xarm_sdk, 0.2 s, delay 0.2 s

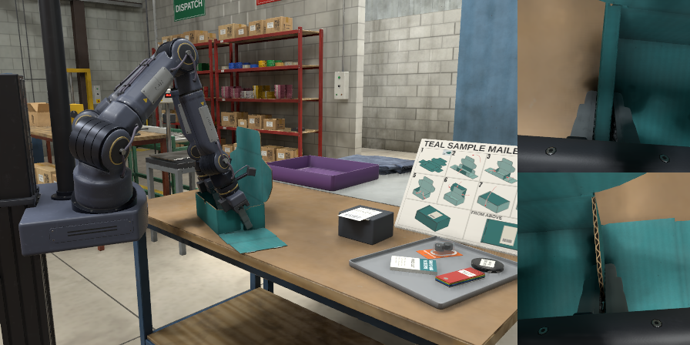R 472 -81 24, 44 2 -90, 3 -100 0, 3. L 453 151 23, 30 0 -95, 3 -100 1, 14. Base. Camera 22 -1326 443, 36 91 -19, 93 -37 -2
right.set_servo_cartesian([472.4, -81.1, 23.8, -179.7, -26.0, 1.5])
right.set_gripper_position(21)
left.set_servo_cartesian([452.9, 151.1, 23.5, 179.5, -17.7, 1.7])
left.set_gripper_position(111)
base.move(0.0, 0.0, 0.0)

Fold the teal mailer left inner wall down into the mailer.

right.set_servo_cartesian([472.6, -81.6, 22.0, -180.0, -26.2, 1.5])
right.set_gripper_position(0)
left.set_servo_cartesian([453.3, 151.0, 26.2, 179.9, -18.3, 1.6])
left.set_gripper_position(49)
base.move(0.2, 0.0, 0.0)
